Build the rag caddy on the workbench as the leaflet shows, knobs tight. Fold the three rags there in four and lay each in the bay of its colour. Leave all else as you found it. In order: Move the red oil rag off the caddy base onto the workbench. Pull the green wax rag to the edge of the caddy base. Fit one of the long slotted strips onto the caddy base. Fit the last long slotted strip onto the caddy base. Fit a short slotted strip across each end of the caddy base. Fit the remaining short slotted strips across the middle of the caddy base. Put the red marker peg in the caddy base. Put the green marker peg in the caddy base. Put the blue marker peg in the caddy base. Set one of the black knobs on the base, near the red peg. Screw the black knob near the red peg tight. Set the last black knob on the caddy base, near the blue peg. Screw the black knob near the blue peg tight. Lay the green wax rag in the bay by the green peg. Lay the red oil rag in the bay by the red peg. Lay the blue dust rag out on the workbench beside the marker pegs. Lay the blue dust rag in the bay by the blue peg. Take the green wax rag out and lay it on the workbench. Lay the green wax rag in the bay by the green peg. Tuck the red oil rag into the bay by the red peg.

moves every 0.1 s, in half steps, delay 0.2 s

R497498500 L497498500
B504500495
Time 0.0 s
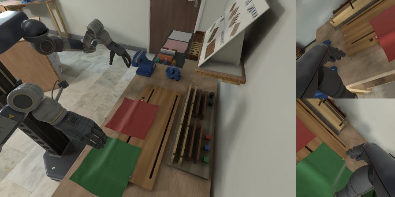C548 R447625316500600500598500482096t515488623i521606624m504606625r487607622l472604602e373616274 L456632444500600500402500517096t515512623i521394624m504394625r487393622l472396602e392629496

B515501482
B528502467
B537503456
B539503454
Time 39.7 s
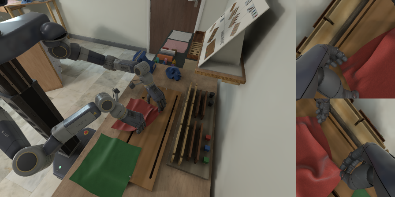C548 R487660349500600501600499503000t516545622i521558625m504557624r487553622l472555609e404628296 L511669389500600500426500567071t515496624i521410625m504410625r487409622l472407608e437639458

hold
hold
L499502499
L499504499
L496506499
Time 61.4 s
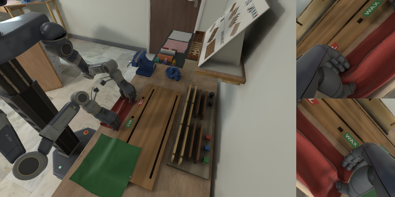C548 R451676362499600500599501485036t514519624i521570625m504570625r487571622l473573609e395640295 L468676409500600500415500552035t515481624i521430625m504430625r488429622l472428609e393663464

Rt500494500i500504500m500504500r500504500l500504500 L500504500t499508500i500496500m500495500r500496500l500496500
R500502500i500503500 Li500496500m500495500l500497500
Rt499494500i500504500m500504500r500504500l500504500 L500502500t499509500i500494500m500493500r500496500l500496500
R499502499499502499500t499495500i500503500 L500502500500498500500m500494500r500497500l500497500
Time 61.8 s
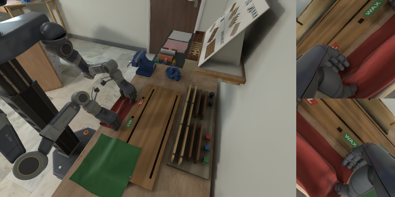C548 R451676362499600500599501485045t515515624i521574625m504575625r487575622l473577609e395640295 L468676409500600500414500552043t515485624i521426625m504426625r487425622l472423609e393663464

R499500499t499494500i500504500m500504500r500504500l500504500 L501502499t499508500i500493500m500493500r500496500l500496500
R500502500i500503500 Lt499506500i500494500m500494500r500497500l500497500
R501502499t499493499i500504500m500504500r500505500l500504500 Lt499506500i500492500m500493500r500496500l500496500
Ri500503500m500503500 L500502497r500497500
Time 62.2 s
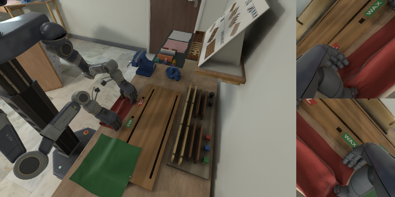C548 R452676362500600500599500484053t515511624i521579625m504579625r487579622l473582609e395640295 L469676409500600500414500551057t514491624i521420625m504419625r487421622l472419609e394663464

R500500497t500494500i500504500m500504500r500504500l500503500 Lt500505499i500492500m500493500r500495500l501497500
Ri500503500m500503500l500503500 L501504499r500497500l500497500
R501500499501502499500t500495500i500504500m500504500r500504500l500504500 L501504499500498500500t501505499i500492499m500493500r500496500l500497500
Ri500503500m500503500 Ll500497500
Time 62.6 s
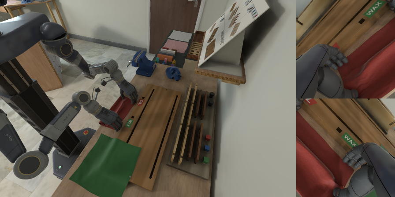C548 R452676362500600500599500484063t515505624i521583625m504583625r487584622l472586609e395640295 L469676408500600500414500551067t514495624i521414625m504413625r487416622l473414609e394663464

R500502500t500495500i500505500m500505500r500504500l500503499 L501502499t501505500i500492499m500494500r500496500
R500502500 L501502499i500499501m500495501r500497500l500497499
R500500500i500503500m500503500r500503500l500503499 L501504499i500503501m500494501r500497500l500497499
Lt500502501
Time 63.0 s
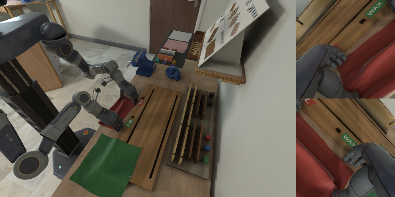C548 R453676362500600500599500483072t515501624i521588625m504588625r487588622l473589609e395640295 L469676408500600500414500550077t515499624i521405624m504410624r487412622l472411609e395663464

Rt500499500 L499504499500498500500t500500501
Rt500501500 Lt500499501m500497501r500502500l500502501
Lt500492500i500503500m500501500r500505500l500505501
Rt500502500m500501500 Lt501485500i500506500m500504500
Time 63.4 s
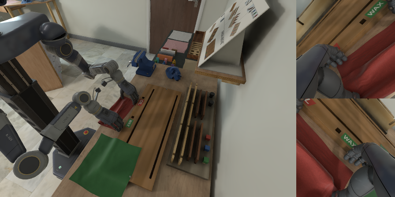C548 R453676362500600500599500483075t515500624i521590625m504590625r487591622l472592608e395640295 L469676408500600500413500550075t515500625i521409625m504410625r487410622l472408608e394663464

Rt500502500 L500504500t501478500i500509501m500506500
Rt500503500 Lt501481499i500509500m500507500r500503500l500502500
Lt501488499i500507500m500506500r500506500l500505500
Rt500503501m500501500 Lt501493499i500507499m500507500r500509500l500509500
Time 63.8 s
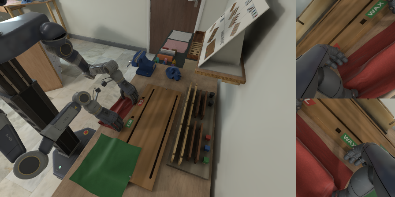C548 R453676362500600500599500483074t515501624i521590625m504590625r487591622l472592608e395640295 L469676408500600500413500550056t515487625i521416626m504415625r487414622l472413609e395663464

Rm500502500 Li500506500m500507500r500509500l500509500
Rt500503501 Lt500498500m500506500r500507500l500507500
Lt500499500i500503500r500506500l500505500
R501502499t500503500 Lm500503500r500505500l500504500
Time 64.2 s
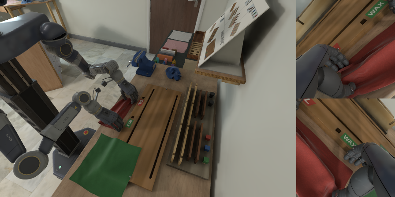C548 R453676362500600500599500483073t515502625i521590625m504590625r487591622l472592608e395640295 L470676408500600500413500550040t515479624i521424625m504423625r487425622l472424609e395663464

hold
Rt499503500 Lt501500500r500502500l500502500
Lt500501500m500501500
Rt500503500 Lr500501500
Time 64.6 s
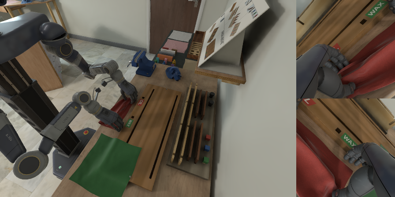C548 R453676362500600501599500483072t515503625i521590625m504590625r487591622l472592608e395640295 L470676408500600500413500550038t515479624i521425625m504426625r487430622l472428609e395663464

R499500499498502496500t500503500
R496498499497502492500
R494498500498500487500m499502500 Ll500501500
R494498500498500485500
R494500500496500483500m500499500
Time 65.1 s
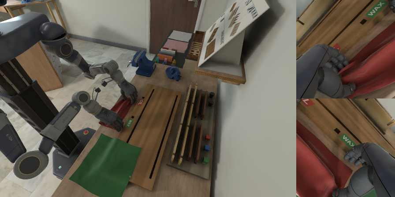C548 R453675362504600499598496482072t515504624i521590625m504591625r487591622l472592608e394641295 L470676408500600500413500550038t515480624i521426625m504427625r487431622l472429609e395663464

R493500502498500482500
R494502500498500482500
R496502499496500483500t500501500
R503504497497500489500
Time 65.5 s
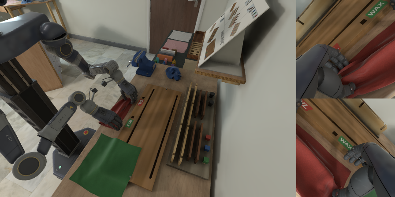C548 R452674362516599498597484482071t515504624i521590625m504591625r487591622l472592608e392642294 L470676408500600500413500550038t515479624i521426625m504427625r487431622l472430609e395663464

R508506497
R510506495 Lt500501501
R510504495
R510502495
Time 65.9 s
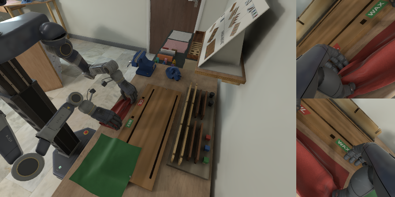C548 R453673362521598496596479483073t515502624i521590625m504591625r487591622l472592608e392642294 L470676408500600500413500550038t515479624i521426625m504427625r487431622l472430609e395663464

R508502497t499503501 Lr500501500
R508500497 Li500501500m500501500
R510500495
R510502495 Lr500501500l500501500
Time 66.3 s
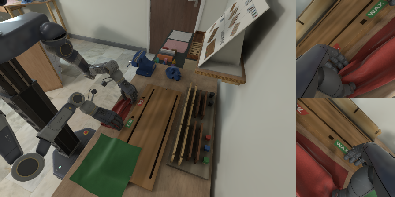C548 R455673361521598496596478483072t515503624i521590625m504591625r487591622l472592608e392642294 L470676408500600500413500550037t515479624i521426625m504427625r487432622l472430609e395663464

R508502497t500502500
R507500498
R504500498
Rt501500500
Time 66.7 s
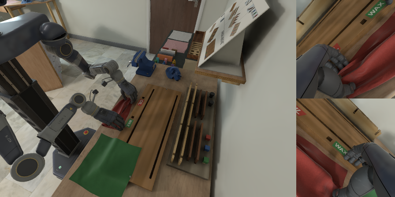C548 R457673360522598496596478483071t514504625i521590625m504591625r487591622l472592608e392641294 L470676408500600500413500550037t515479624i521427625m505428625r487433622l472431609e395663464

hold
hold
R500490500500498503500 L499492499500502500500
R500476500500494506500r500497500l500498501 L497478500500504500500
R499462501502486510500t500499500r500500499l500499500 L497462500500510500500t500504500i500496500m499496501r500495500l500495501
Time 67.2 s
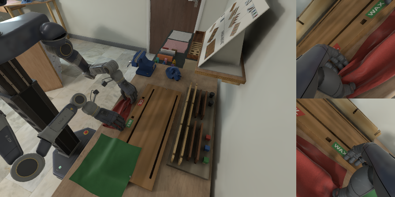C548 R458673360521598496596478483071t515505625i521590625m504591625r487591622l472592608e393641293 L470676408500600500413500550037t515479624i521427625m505428625r487433622l472431609e396662464

R495456503501480511500r500498500l500498501 L493452502499516501500t500502500i500497500m499497501r500493500l500493500
R488462508499476510500t500504500i500497500m500498500r500496500l500496501 L489456501499522499500t500511500i500489500m500488500r500488500l500483500
R484470509499472510500t500501500i500498500m500497500r500499500l500499500e504474480 L486466501499528499500t500503500i500497500m500496500r500492500l500490500
R482478508500470508500t500504500i500497500m500498500l500501500e499476477 L487474502500530500500t501509500i500492500m500491500r500488500l501490499
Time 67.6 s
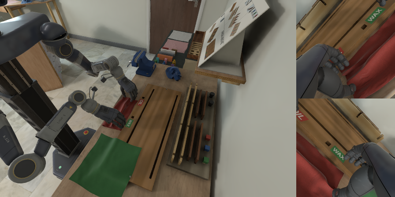C548 R457665360514599498599485494071t515504625i521590625m504591625r487589622l472590609e395636291 L469668408499600500418500558043t514483625i521423625m504425626r487427622l472424610e402658469

R482482508499470507500t500501500m500498500r500501500l500501500 L487480502500530500500t501502500i500498500m500498500r500495500l501498499
R482484508499472507500t500505500i500497500 L485482502500532500500t500505500i500495500m500495500r500494500l500496499
R481484510500472506500t500500499i500499500m500498500r500498500l500498500 L485480502500532500500t500502500i500499500m500498500r500498500l500499500
R481484510500470506500t500504500i500497500l500499500 L485482502500530500500i500499500
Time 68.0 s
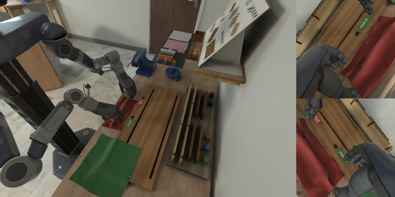C548 R454661363508600500598492517065t515508625i521587625m504588625r487588622l472590609e395632287 L466662409500600500434500575059t515490625i521416625m504416626r487416622l473413609e405655473

R482486508498470506500t500499500i500499500m500498500r500498500l500499500 L485484502500530500500t500499500i500501500m500501500r500501500l500502500
R482488508499472504500 L486484501500530500500t500494500i500503500m500502500e518478516
R485490508499472504500t500499500m500500499r500498500l500498500 L486486501501530501500t500498500i500502500r500502500
R485494508499470504500i500499500m500499500e498484487 L487492502500530500500t500496500i500503500m500502500l500501500
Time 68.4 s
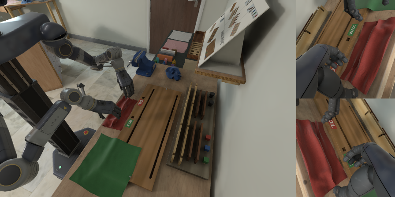C548 R450658365504600500592496538060t515510625i521584625m504586625r487586622l472588609e394629284 L464659409500600500453500588062t515492625i521415625m504415626r487414622l472413610e408651476

R486496506500470503500i499500500m500500501l500499500 L489494501499532501500t500501500i500501500m500501500r500502500
R488498505500470503500t500505500i500497500m500498500r500499500 L489496501500532500500
R488498505500470503500t500502500i500498500m500497500r500498500l500499500 L490498499500530500500t500500499i500501500m500501500l500502500
R489500503500470500500t500505500i500497500 L490502499500530500500i500501500
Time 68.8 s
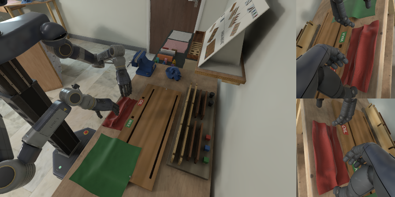C548 R447656367501600500581499558060t515510625i521584625m504585626r487584622l472586609e393627282 L461657410500600500475500597056t515488625i521418625m504417626r487416622l472414609e411648478

R489502503501470499500t499500500i500499500m500498500l500498500 L490502499500530500500t500501500r500501500
R489504503500470500500l500499500 L490502499500530500500t500500501m500501500
R490504505500468500500t500500499r500499500l500499500 L492502500500530500500t500499501r500502500l500501500
R490504505500468500500t500500499i500499500m500499500e501494499 L490504502500530500500t500494500i500503500m500502500
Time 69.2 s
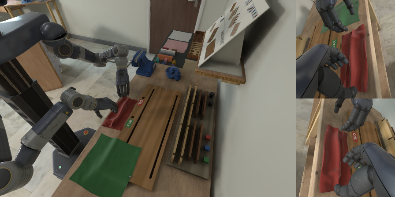C548 R445657368501600500566499575054t515513625i521581625m504582625r487583622l472584609e392627281 L460657409500600500499500600056t515489624i521418625m504417626r487417622l472416609e414646478

R489504503501470501500r500499500l500499500 L490504499500530500500t500498500i500501500l500501500
R490502502500478500500t500500501m500499500r500499500 L492502500501524501500t500496499i500503500m500503499
R493502502500484500500t500500501 L493500499500516500500t500501500i500499500m500501500
L496500499500508500500i500499500
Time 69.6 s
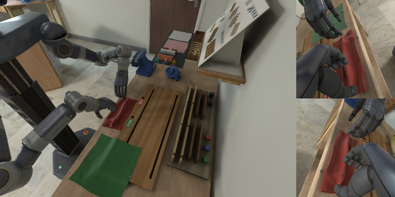C548 R443658369500600500547500588053t515513624i521581625m504581625r487582622l472583609e392626281 L458658410500600500521500598051t515485625i521420625m504419626r487419622l472417609e417644477

Li500499500m500499500
R497498500
hold
R497502500i500501500m500501500r500501500l500501500 L499502499t500502500i500499500m500499500l500499500
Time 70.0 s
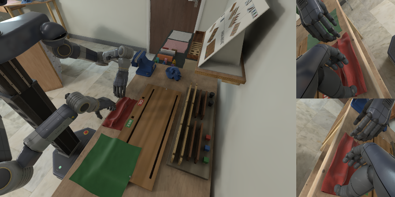C548 R443658369500600500542500591053t515513625i521580625m504581625r487581622l472583609e393626281 L458659410499600500526500596051t515486625i521420625m504420625r487419622l472417609e417644477

R496514502500498500500 L497512495500502500500e499502501
R496528504500494500500t500499500l500502500 L495526490500504500500i500498500m500499500r500499500l500499500e496506499
R496534507500494500500i500501500m500501500r500501500 L495532490501506499500t500501500i500499500m500499500l500499500
R496534507500494500500 L497532492500506497500
R496534504 L497532495
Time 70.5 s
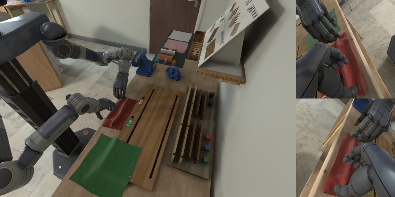C548 R442662370500600500540500592054t515513625i521581625m504581625r487582622l472585609e392629283 L457663408499600500528500596054t515488625i521418625m504419625r487418622l472416609e417645477

R496534502500498500500 L497532497
R497534500 L497534497
R499532499e494510500 L497532497
R499520499 L497518500
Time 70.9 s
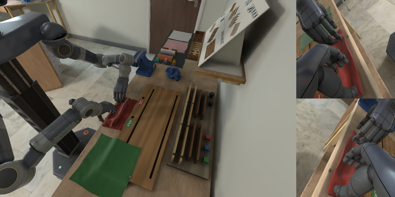C548 R442669371500600500538500593055t515512625i521582625m504582625r487583622l472585609e391632284 L457669408500600500530500595055t515488625i521418625m504418625r487418622l472415609e414648475

L497504500
hold
hold
R496500499 L499500499
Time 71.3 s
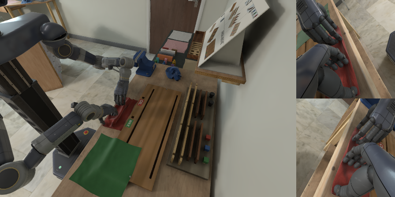C548 R442674371500600500538500593055t515512625i521582625m504582625r487583622l472585609e390633284 L457674407501600500530500595055t515488625i521418625m504418625r487418622l472415609e412650475

R496504499 L499504499
R497506500 L497506500
R497506500 L497508500
R497506500 L497508500
R499506499 L499506499
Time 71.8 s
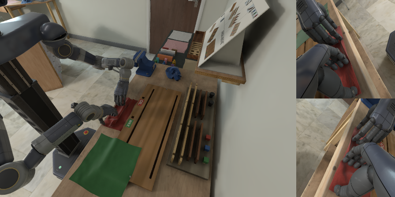C548 R442675371500600500538500593055t515512625i521582625m504582625r487583622l472585609e390634284 L457675407501600500530500595055t515488625i521418625m504418625r487418622l472415609e412650474

R499506499 L499504499
R499506499 L499506499
R499506499t500499500
hold
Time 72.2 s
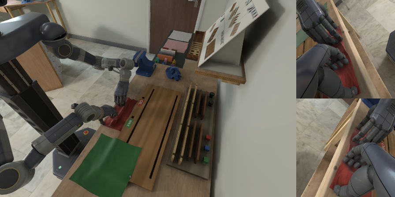C548 R442676371500600500538500593055t515512625i521582625m504582625r487583622l472585609e389635284 L457676407501600500530500595055t515488625i521418625m504418625r487418622l472415609e411651474

R499508499
L497506500m500499501
R499508499t500503500i500498500r500494500l500494500 L499508499t500496500i500502500m500500501r500506500l500506500
R500508500t501510499i500495500m500498500 L499506499t501490499i500505500m500502500
R500506503t501517498i500492499m500496500 L497506497t501483498i500508500m500504500
Rt502521497i500490499m500494500r500498500l500498500 L498506496t502479497i500511499m500506500r500503500l500503500
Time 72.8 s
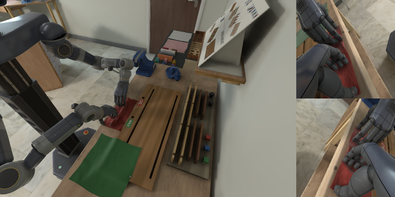C548 R442676371500600500538500593053t515513624i521580625m504581625r487578622l472580609e390635284 L457676407501600500530500595051t515486624i521420625m504419625r487422622l472420609e411651474

R500508503t501518497i500490499m500492500r500496500l500496500 L498506496t501483496i500512498m500507499r500504500l500505500
Rt500508498i500493499m500493499r500494500l500494500 Lt500492499m500507500r500506500l500507500
R499506499t500501500m500493500r500493500l500493500 L497506500t500500501i500506500m500506500r500507500l500506500
R499506499t499496501i500498500r500494500l500494500 L496506499t499505502i500501501l500505500
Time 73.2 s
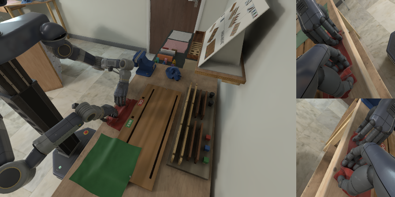C548 R442676372500600501537499593023t516535621i521570624m504575624r487573622l472575609e390635285 L457676406500600499530500595022t516465621i521431624m504425624r487427622l472426609e412651474

R500508500t499496502r500497500l500497500 L499506499l500502500
R500508500t499493502i500502501m500497501r500501500l500501500 L499508499t499507502i500497501m500502501r500499500l500499500
R499508499t499495502m500501501r500499500l501500500 Lt499508502m500502501r500498500l501497500
R500510500t500500501i500499500m500500501l500499500 L499508499t499508502i500496501r500497500
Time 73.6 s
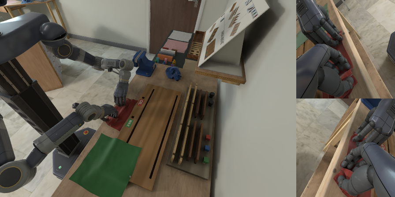C548 R443676373501600501537499593023t516532622i521568624m504573624r487568622l472570609e390635285 L457676405501600499530501595022t516468623i521434624m504428624r487432622l472430609e411651473

R500510500t500507499i500495499m500498500l500498500 L499508499t500504501i500499500m500499500r500502500l500502500
R500510500t501513496i500492498m500496499r500499500 L499510499t500497500i500502500m501500500r500505500l500505500
R500508503t501514495i500492498m500495499r500498500l500498500 L499508499501502501500t501490498i500505499m501501500
R500508503t501510497 L497508497t502484495i500508498m500504499
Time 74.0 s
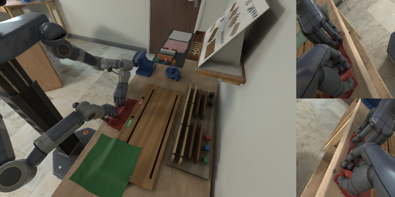C548 R443676373500600501537499593016t516537622i521564624m504571624r487567622l472569609e391635285 L456676405501600500530500595025t515471624i521433625m504429624r487433622l472430609e412651473

Ri500496500l500498500 L496508496t502485495i500508498m500505499l500501500
R497506500m500498501r500499500l500498500 L497506497i500506499r500501500l500501500
R499508501t500504499i500496500m500497501r500498500l500498500 L499506499i500505499r500501500l500502500
Rt500505498i500495499m500496500l500498500 L496506499t500494498i500505499m500503500r500502500l500502500
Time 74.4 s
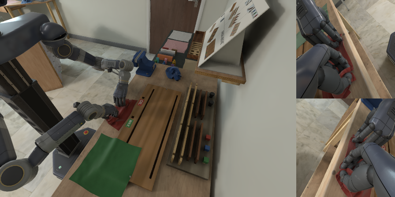C548 R443676374501600501537499593005t517544620i521560624m504567623r487565621l472567609e391635286 L456676404500600500531500595007t516458620i521439623m504433623r488435622l473433609e412651473

R499508501t500506498r500498500l500497500 L496506499i500505499l500502500
R499508501t500507498i500495499m500497500r500498500 L497508497t501493498
R499508501 Li500505499m500502500r500501500l500501500
R499508501 L497506497t502492497r500501500l500502500
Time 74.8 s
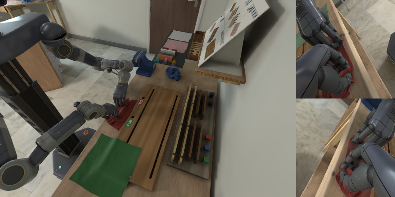C548 R444676375500600501537499593004t516543620i521559624m504565623r487562621l472564609e392635286 L456676403500600499531500595005t515459621i521441623m504435623r488438622l472435609e412652472

Rt501508497i499495498m500497500r500499500l501499500 Lt502491497m500502501r500501500
L499508499i499505499
Rt501509497i500494498r500499500l500499500 Ll500501500
Lt502490497m500502500r500501500
Rr500499500l500499500 L499508501i500506499l500501500
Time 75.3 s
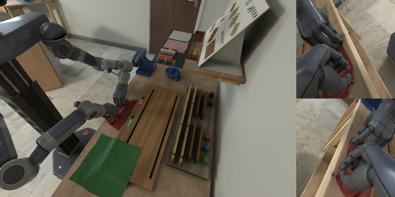C548 R444676375501600501538499593003t516544621i521559624m504563624r487560621l472562610e392635287 L456676403500600499531500595004t515459621i520442624m504437623r488440621l472438609e412652472

L499506501r500501500l500501500
Lt502489496m500502500r500501500l500502500
Li500507498m500503500r500502500
Lt502488496
Ri499493498
Rm500497500 L499508501l500501500
R497506500 L499506501t502488495i499508497m500503499r500501500
R499498499r500499500 L500496500
R501486499t501509497l500499500 L500484500
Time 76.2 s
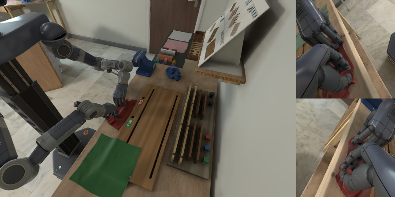C548 R444676375500600501538499593002t516544621i521559624m504563624r487560621l472561609e392635287 L456676403500600500531500595003t515458622i521442624m504438624r488442622l472441609e412652472

R501468499r500498500 L500468500r500501500
R503456497497500500500t501510496i500491497m500498499l500499500 L501458499
R505454497m500497499l500499500 L504454496
R510456495r500499500 L510456495
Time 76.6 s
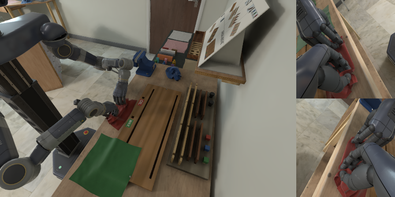C548 R445670375500600499537501593001t516545621i521560625m504562624r487558622l472560609e394632287 L456670403500600500531500595002t514457622i521442624m504439624r488443622l472441609e416649473

R516460491e514474499 L515460492501500501500
R521462492e516472501 L518462492
R522462490e516476503 L521462492
R522462490e516478503 L521464492
